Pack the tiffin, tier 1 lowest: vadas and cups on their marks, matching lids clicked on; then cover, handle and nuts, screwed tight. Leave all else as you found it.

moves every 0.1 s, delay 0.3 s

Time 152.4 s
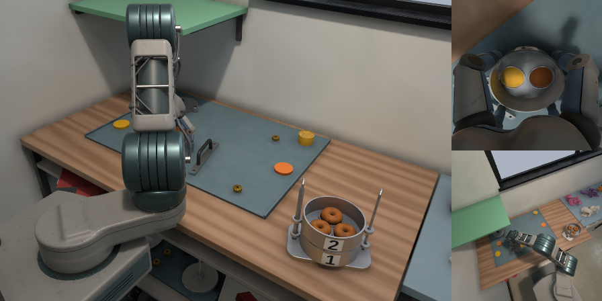C534 R461660497500600500533500594125t500428658i572500658m500572658r428500658e466557435

R506479490505505498500
R515477488506510498500
R528475489505515499500
R537476492503518501500
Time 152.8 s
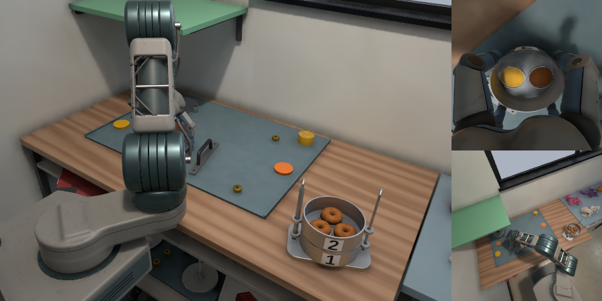C534 R461655496501600503535496594125t500428658i572500658m500572658r428500658e467555432

R540480495500518503500
R542486499499519504500
R547493502498521504500
R551498503498522504500e523510506
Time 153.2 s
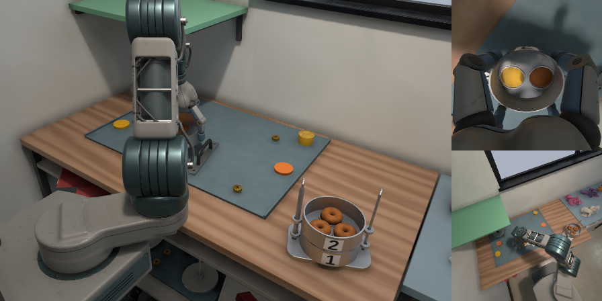C534 R474645491503600509555491583125t500428658i572500658m500572658r428500658e471550421

R552502504497523503500
R551504504497523502500
R550507506497523501500
R548512506497522500500
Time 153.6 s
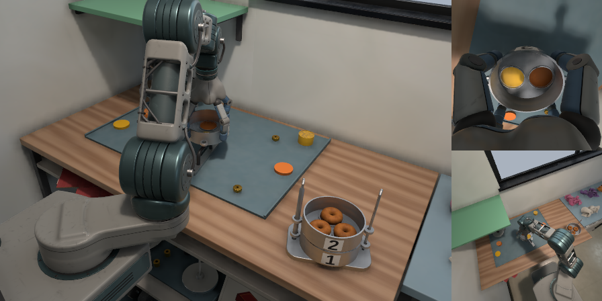C534 R494643491499600506578497562125t500428658i572500658m500572658r428500658e479551421

R545517505498520499500
R536521503499516499500
R524522502499511499500
R512517501500506499500
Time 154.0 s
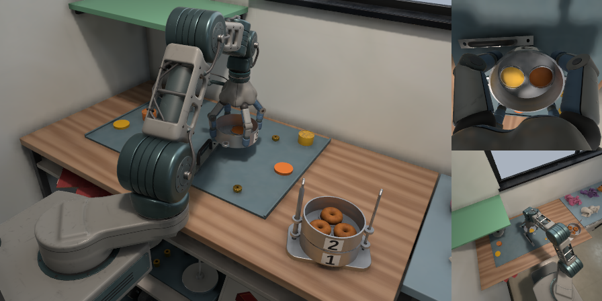C534 R515647492499600501595501533125t500428658i572500658m500572658r428500658e489557427

R504507501500502499500
hold
R500499500
hold
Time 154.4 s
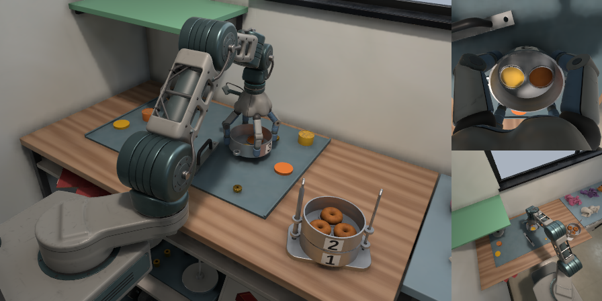C534 R524655493499600500598501518125t500428658i572500658m500572658r428500658e495563432

R499503500
R499509500
R499513500
R500512500
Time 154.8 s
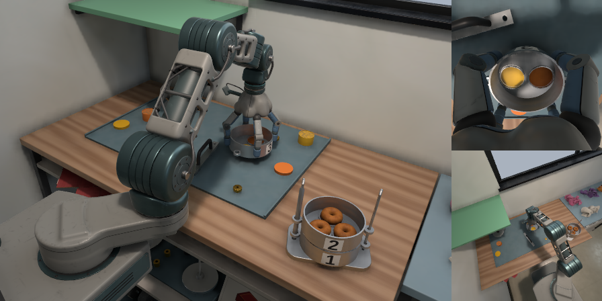C534 R524655493500600500598500519125t500428658i572500658m500572658r428500658e495564433

R500508500
hold
hold
R500502500500500500500t500516500i475500500m500475500r525500500
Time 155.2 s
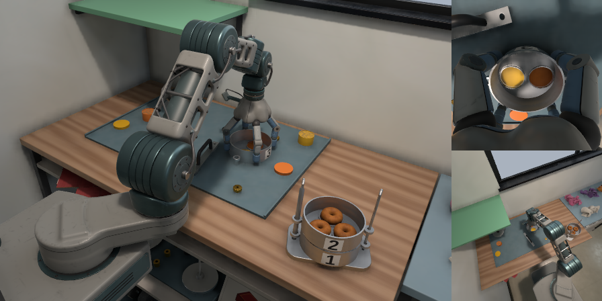C534 R524660493500600500598500519125t500428658i572500658m500572658r428500658e495565434

Rt500505501i492500501m500492501r508500501
Rt500499500i501500500m500501500r499500500
Rt500497500i503500500m500503500r497500500
Rt500495500i505500500m500505500r495500500
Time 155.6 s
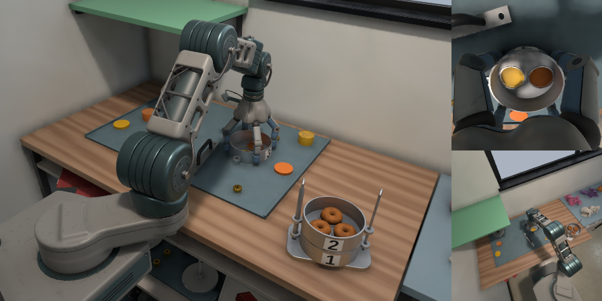C534 R524660493501600500598499519125t500428658i572500658m500572658r428500658e495565434

Rt500493500i507500500m500507500r493500500
Rt500495500i505500500m500505500r495500500
Ri503500499m500503499r497500499
R500498500
R500491500
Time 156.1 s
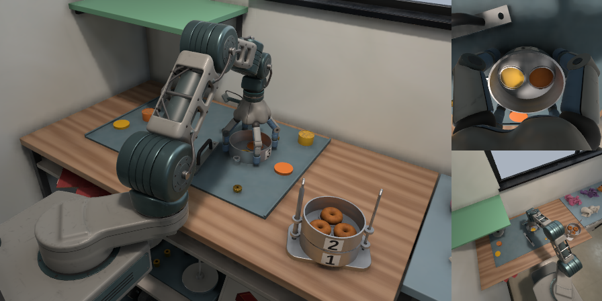C534 R524661493500600500598500519134t500423658i576500658m500576658r423500658e495565434

R500482500
R500476500
R500475500
R500484500
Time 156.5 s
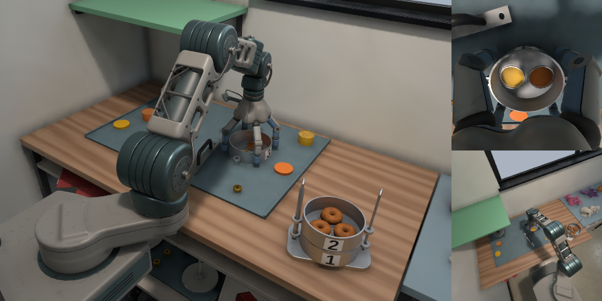C534 R524660493500600500598500519142t500420658i580500658m500580657r420500658e495565434

hold
hold
hold
R490498504502503500500t500505500i494500500m500494500r506500500e497499495
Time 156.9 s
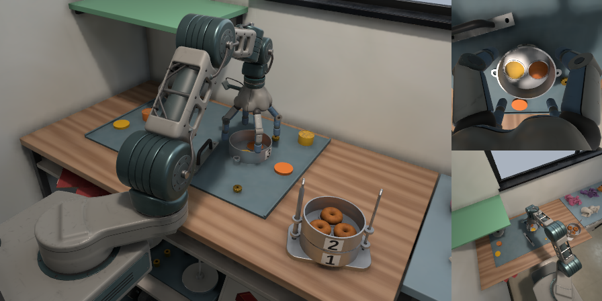C534 R524651493500600500598500519142t500420658i580500658m500580657r419500658e494562432

R479496509505506500500t500511500i488500500m500487500r512500500
R468494514508509499500t500511500i488500500m500488500r512500500
R460494519510512500500t500511500i488500500m500488500r512500500
R455494521511514501500t500511500i488500500m500488500r512500500
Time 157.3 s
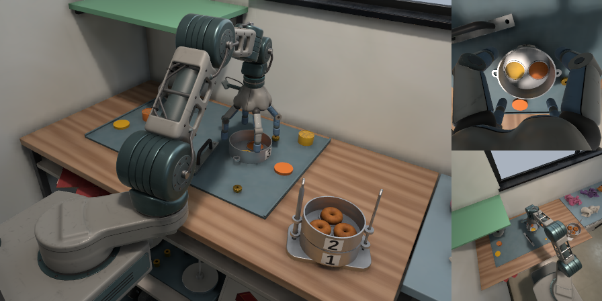C534 R523650494500600501599500517140t500421658i579500658m500579657r421500658e493562431

R453494521512515501500t500511500i488500500m500488500r512500500
R452496521513515502500t500505500i496500500m500496500r505500500
R452498519513514502500t500505499i491500499m500491499r509500499
R456500517511513503500t500504500i495500500m500496500r504500500
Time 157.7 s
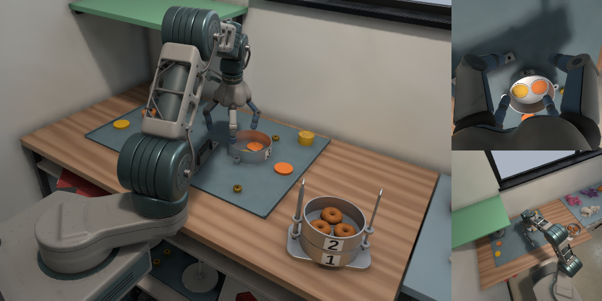C534 R507648502502599514600498500109t500436658i564500658m500564657r435500658e486557429

R461501516510511503500t500507499i490500499m500490499r510500499
R469502513507509502500t500515497i479500496m500478496r522500496
R477501510505506502500t500501500i501500500m500501500r499500500e491503501
R482501509504505502500t500495501
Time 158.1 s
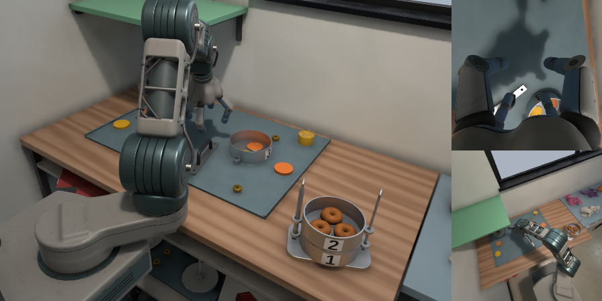C534 R490647511505595530598501481094t500443657i556500657m500556657r444500657e476553427

R485501508504505501500
R483501508503504501500
R482501509503504502500
R481500510503505503500
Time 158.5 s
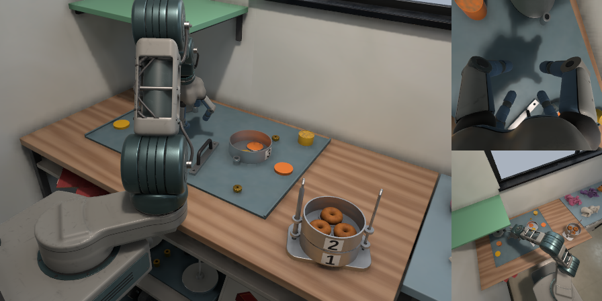C534 R477647517507592539594507468081t500449657i549500657m500549657r451500657e471553428

R479500513503506503500
R475500517503507504500
R472500520503509505500
R466499524504510506500
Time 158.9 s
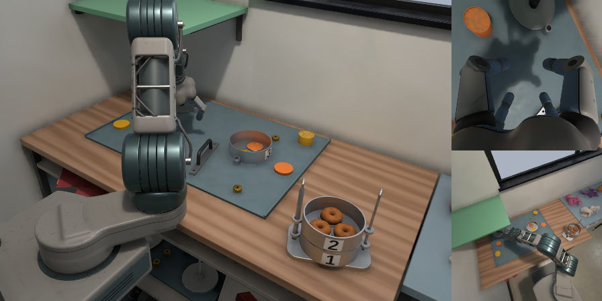C534 R470648521507590542592511462089t500446657i554500657m500554657r446500657e468554431

R460499528504511508500
R459500530503511509500
R462501530503511508500
R469503527503509507500
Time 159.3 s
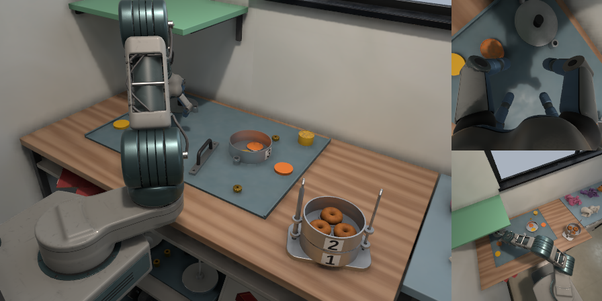C534 R458647531506589546585519451089t500446657i554500657m500554657r446500657e461556437

R477505521502506506500
R488503511501503503500
hold
hold
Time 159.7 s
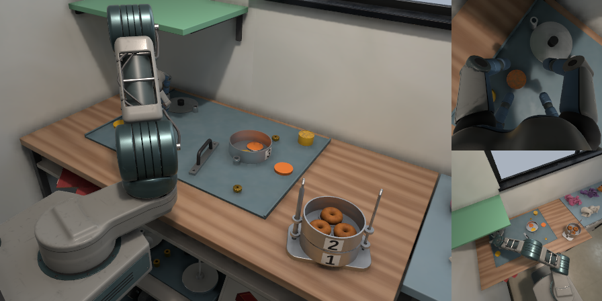C534 R442648544503587549573531440089t500446657i554500657m500554657r446500657e453561448

R501500500
R500502501
R497506505499501501500
R495511509499501502500
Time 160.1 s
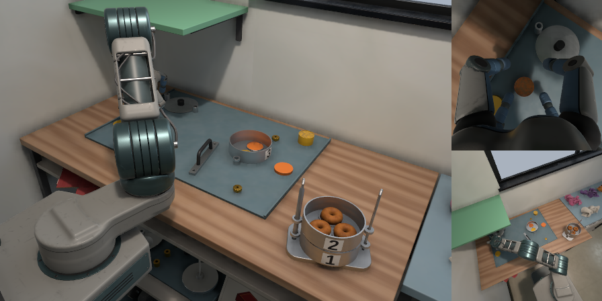C534 R439649547503587550571533438089t500446657i554500657m500554657r446500657e451563450

R496516509499501502500
R498518504
R500511501
hold
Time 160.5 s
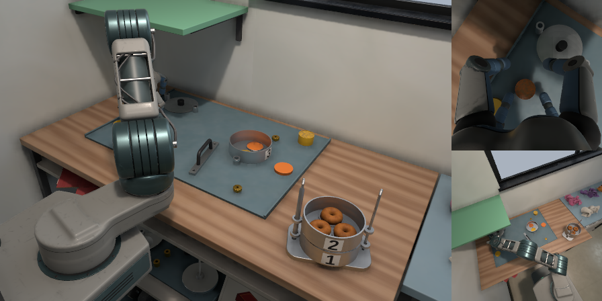C534 R438651549502587549570534437089t500446657i554500657m500554657r446500657e450565453

hold
hold
Rt500506500i494500500m500494500r506500500
Rt500501500i498500500m500498500r502500500
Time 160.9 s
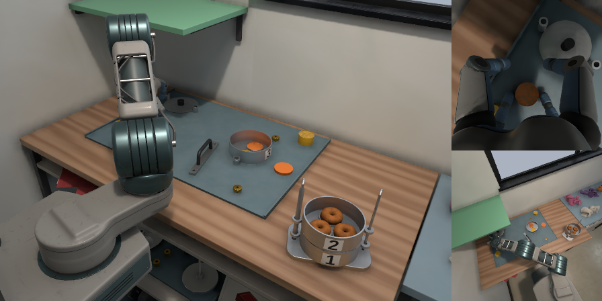C534 R437656550501588548569534436089t500446657i554500657m500554657r446500657e450567455

Rt500503500i495500500m500495500r505500500
Rt500505500i495500500m500496500r505500500
Rt500505500m500496500
Rt500505500i495500500m500495500r505500500
Rt500505500i496500500r504500500
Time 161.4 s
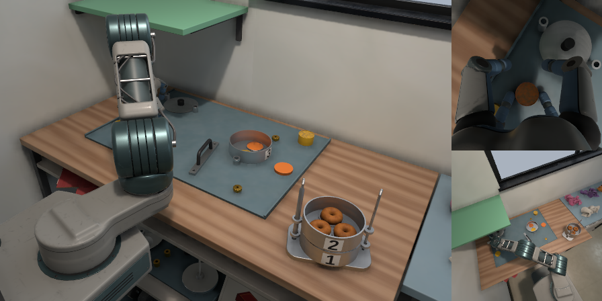C534 R437656550501588548569534436084t500448658i551500657m500551657r449500657e450567455

Rt500501500i498500500m500498500r502500500
Rt500502499i497500499m500496499r504500499
hold
hold
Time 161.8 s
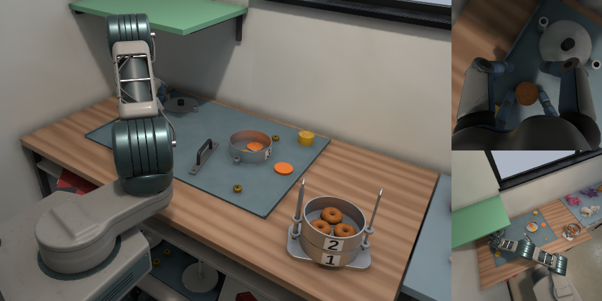C534 R437656550501588548569534436073t500455658i545500657m500547657r454500657e450567455

hold
hold
hold
R500500500
hold
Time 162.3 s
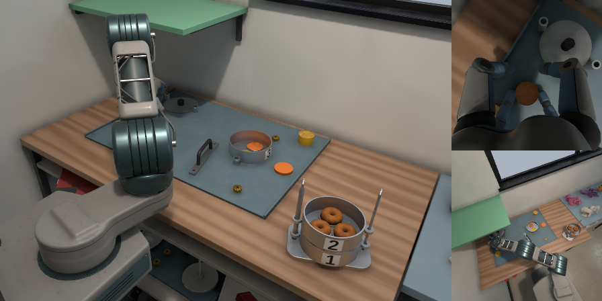C534 R437656550501587548569534436070t500457657i542500656m500546657r454500657e450567455

hold
hold
R501498500
R502490499
R504482497501501500500
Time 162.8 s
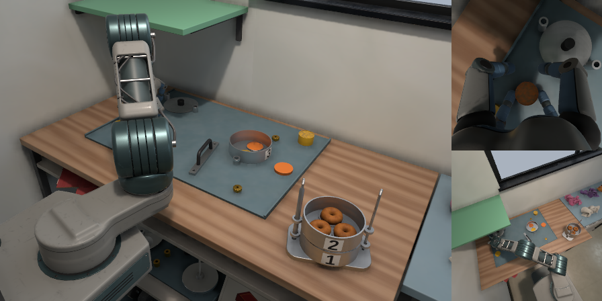C534 R437656550501587548569534436070t500457657i542500656m500546657r454500657e450567455

R512479490502503499500e507489485
R523481484503505498500e512487478
R535484479503507498500
R544488477503508498500
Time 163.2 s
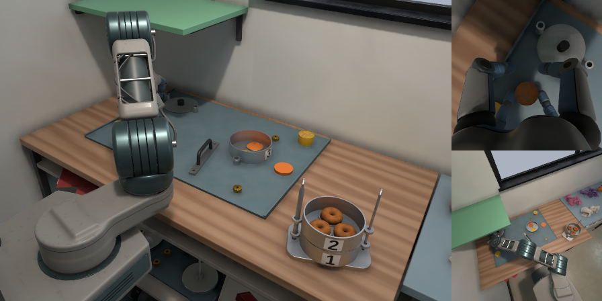C534 R438651549502587549569535436070t500457657i542500656m500546657r454500657e450565453

R548492476502509499500
R550494475502509499500
R549495476501509499500
R548496477501508500500
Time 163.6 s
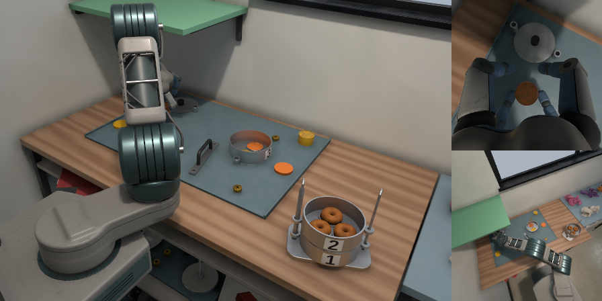C534 R451646541509585553564536432070t500457657i542500656m500546657r454500657e457559443

R543496480501507500500
R539496482500507500500
R536496485499507501500
R536497486499506501500
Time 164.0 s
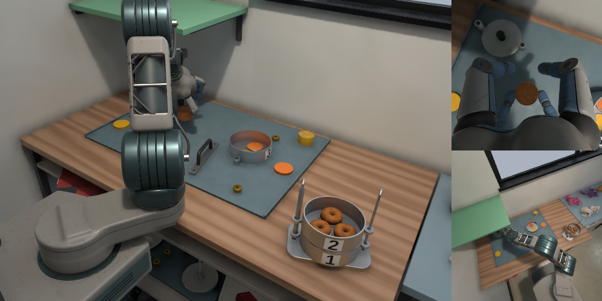C534 R475643529517583553554538425070t500457657i542500656m500546657r454500657e465554433

R537497486499506501500
R538496486498506501500
R541496486498507502500
R544496485498507502500e518501489
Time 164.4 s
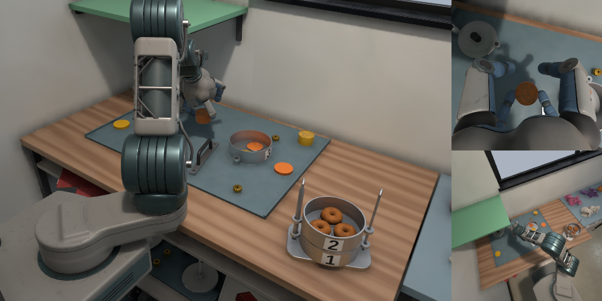C534 R490642521521583551546538420070t500457657i542500656m500546657r454500657e471552426

R549496482498508502500e520503489
R550497481498508502500
R549500482498508501500
R545503484498507501500
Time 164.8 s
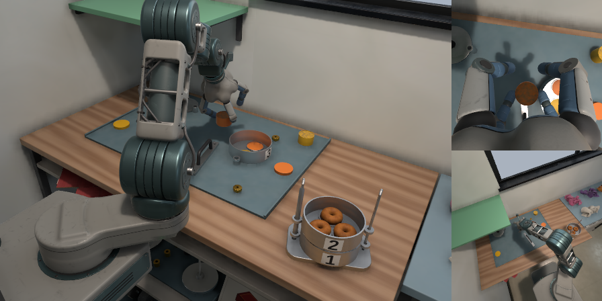C534 R506641515523585547538537415070t500457657i542500656m500546657r454500657e478552422

R533508488498506501500
R522512492499504501500
R510510496
hold
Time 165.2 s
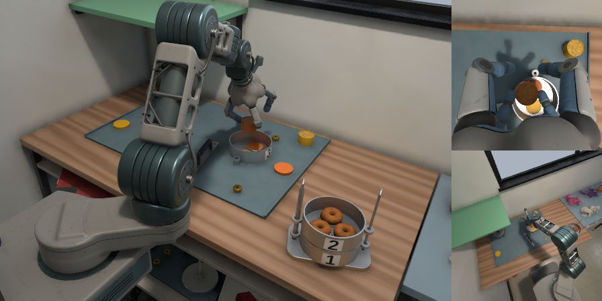C534 R528641506526587541526535410070t500457657i542500656m500546657r454500657e486553419

hold
hold
hold
hold
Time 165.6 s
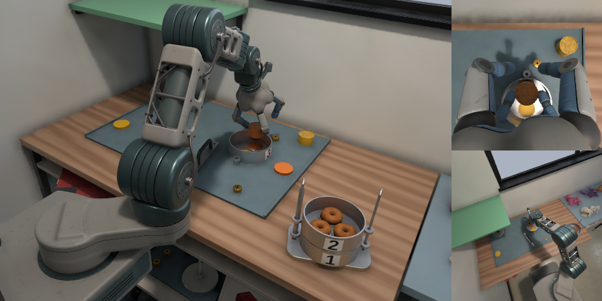C534 R532644504527588540524535409070t500457657i542500656m500546657r454500657e489554419

R499512500
R499525499
R499528499
R500522500500501499500
R500513500
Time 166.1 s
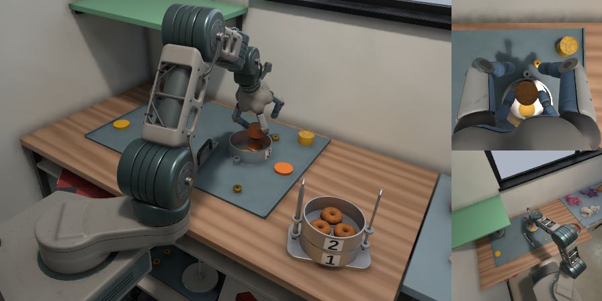C534 R532646504527587540524535409070t500457657i542500656m500546657r454500657e489555420

R499505500500500500500
hold
hold
hold
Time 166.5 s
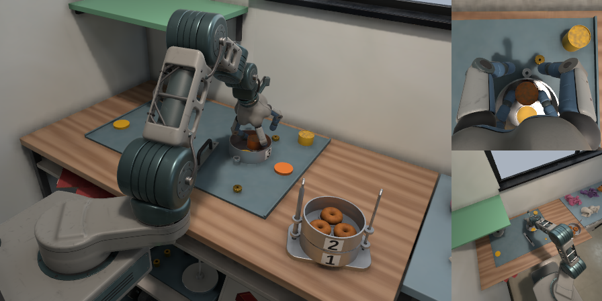C534 R532656504528587540523534409070t500457657i542500656m500546657r455500657e490558424

Rt500499500i501500500m500498500r502500500
Rt500496501i504500501m500501500r499500500
Rt500493501i508500501m500504500r495500500
Rt500493501i508500501m500505501r495500501
Rm500505500r495500500
Rt500498500m500503500
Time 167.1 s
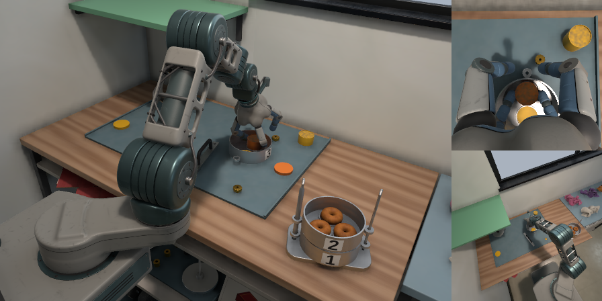C534 R532655504527587540523534409072t500456657i543500657m500546657r454500657e490558424

Rm500501500r499500500
hold
R500493500
R500483500
R500475500
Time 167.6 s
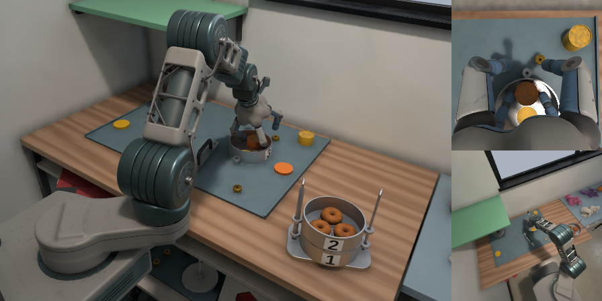C534 R532656504527587540523534409084t500449658i551500658m500552657r448500657e490558424

R500471500
R501477500
hold
R501498500
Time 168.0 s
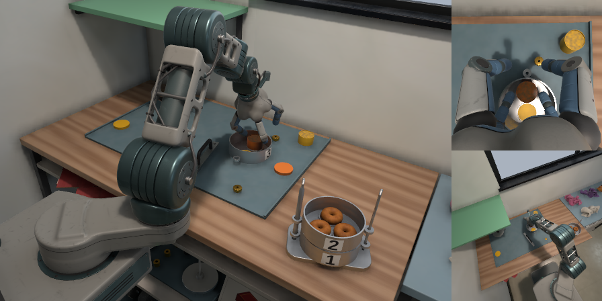C534 R532649504527587540523535409084t500449658i551500658m500552657r449500658e489555421

hold
Rt500499500i502500500m500501500r499500500
R506500501t500497500i503500500m500503500r497500500
R517501503i503500500
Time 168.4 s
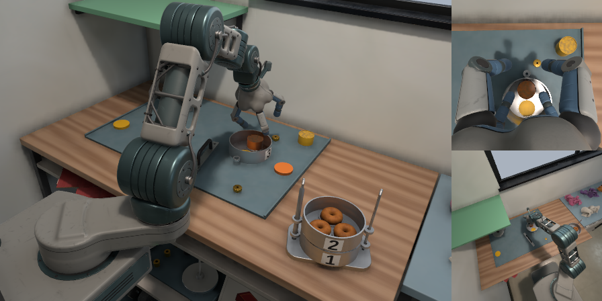C534 R532643504527587540523534409084t500449658i551500658m500552657r449500658e488554419

R530501505m500502500
R541501506
R548501508501501499500e524519509
R551502509
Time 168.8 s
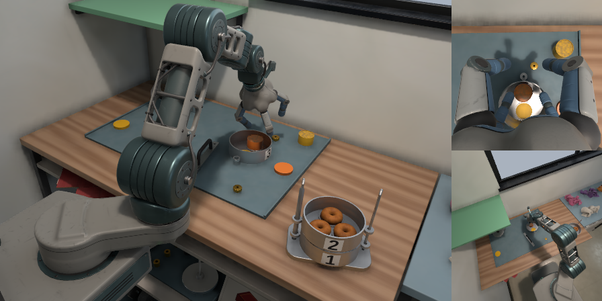C534 R537644505527587540523534409089t500446658i553500658m500554657r446500658e490554420

R551504510
R549507513
R540510516500501500500
R529511516
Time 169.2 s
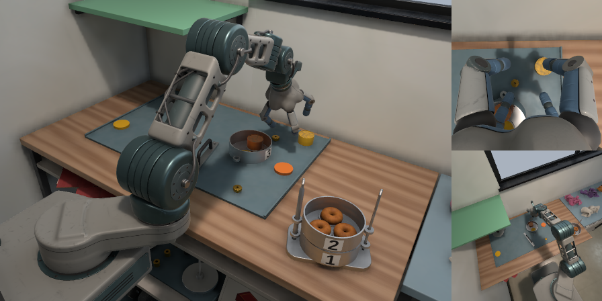C534 R554644507528587540523534409089t500446658i554500658m500554657r446500658e499562424

R516509512
R507504505
hold
hold
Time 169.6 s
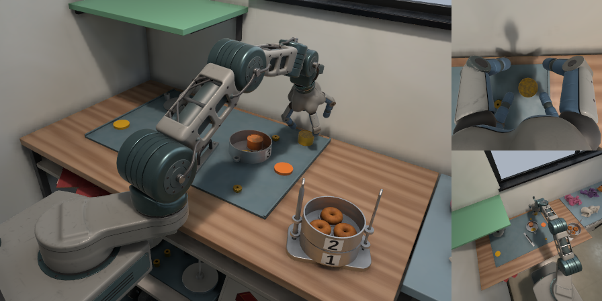C534 R573649513528588539522534408089t500446658i554500658m500554657r446500658e509574433

R499501500
R500507500
R501513501
R501517501
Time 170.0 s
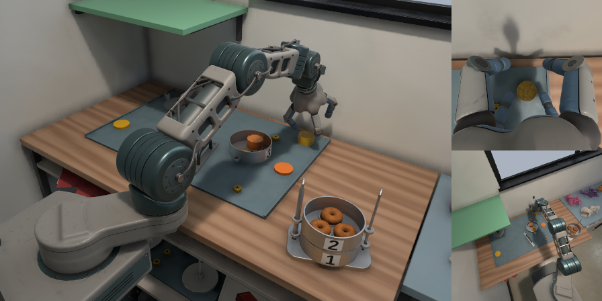C534 R574649514528587540522534409089t500446658i554500658m500554657r446500658e510576434

R500515501
R500509499
hold
R500500500
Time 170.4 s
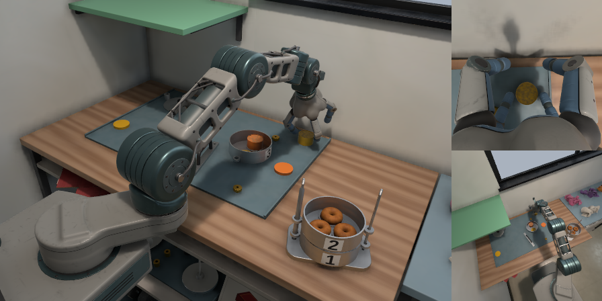C534 R574655514528587539522534409089t500446658i554500658m500554657r446500658e511578435

hold
Rt500506500i494500500m500494500r506500500
Rt500502500i497500500m500497500r503500500
Rt500504499i494500499m500494499r506500499
Rt500505500i495500500m500495500r505500500
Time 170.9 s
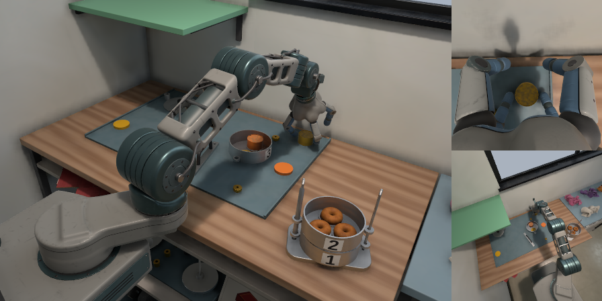C534 R574656514529587540522534409089t500446658i554500658m500554657r446500658e511579435

Ri495500500r505500500
Rt500505500i496500500m500496500r504500500
Rt500501500i498500500m500498500r502500500
Rt500502499i497500499m500496499r504500499
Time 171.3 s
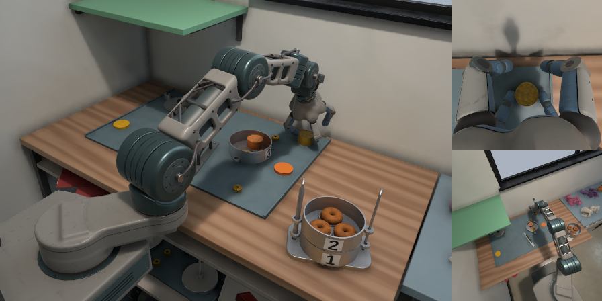C534 R574656514529587540522534409076t500452657i547500657m500548657r452500657e511579435

Ri497500499
Rr504500499
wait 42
R500500500
hold
hold
hold
hold
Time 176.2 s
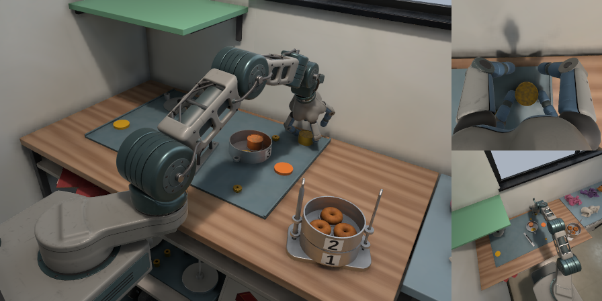C534 R574656514529587540522534409071t500456657i542500656m500546657r454500657e511579435

hold
R500499499
R499492499
R497483497
R491480489500501500500
R485481479500502500500
R478485468499503500500
R472489462499503500500e482468465
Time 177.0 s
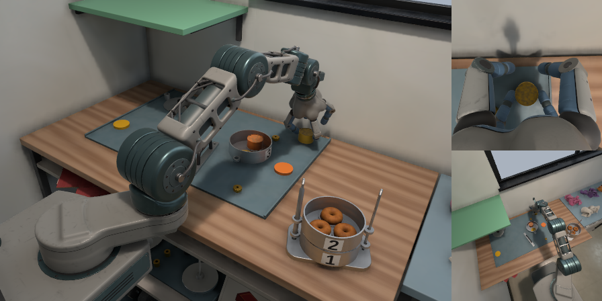C534 R574653513529587540522534409071t500456657i542500656m500546657r454500657e510577434

R469493459499504500500
R468495457499505500500
R467497458499504501500
R467498459499504501500
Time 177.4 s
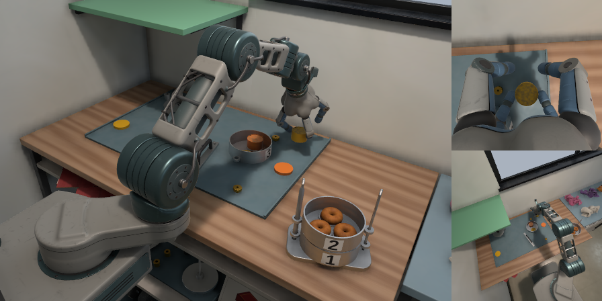C534 R564647502531587538519534408071t500456657i542500656m500546657r454500657e504564423

R467499459499505501500
R465501461499506501500
R466504464500506501500
R469508467500506501500
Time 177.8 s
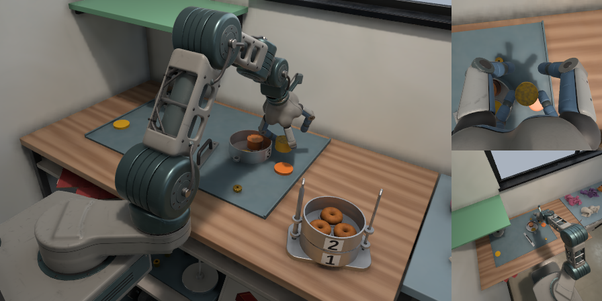C534 R552645486533587537513534407071t500456657i542500656m500546657r454500657e494552408

R477512476
R486514485499502500500
R493510493
hold
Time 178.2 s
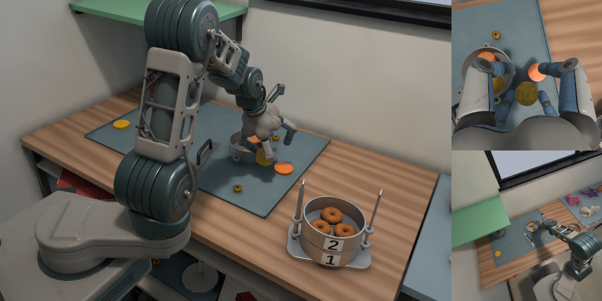C534 R535647469536587534504535406071t500456657i542500656m500546657r454500657e485546397

hold
hold
hold
R500501500
